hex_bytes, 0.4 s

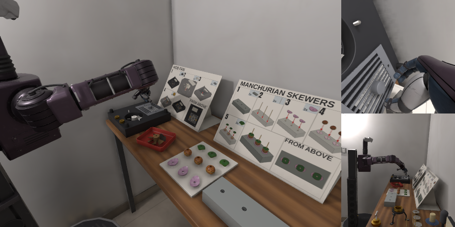R -147 390 974, 42 86 28, -56 0 83, 40, tips 13 13 104, 20 65 105, 6 66 106, -9 34 56, -18 33 50. Base. Camera 491, -2 44 90, 100 5 0

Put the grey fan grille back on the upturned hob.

8B97F3937800800800808800800800800800800800800800800800800800800800800800800
